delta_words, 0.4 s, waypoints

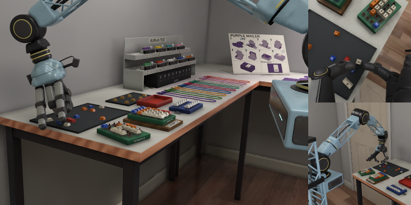R -261 301 1028, 38 93 0, -2 1 -100, 18, tips 0 -22 158, 30 125 157, 0 19 160, -30 125 157. Camera 340, 1 24 97, 100 -4 0

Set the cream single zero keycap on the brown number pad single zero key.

R left 42 down 2 away 25 ccw 29 open 1t500500500i500500499m500500500r500500500
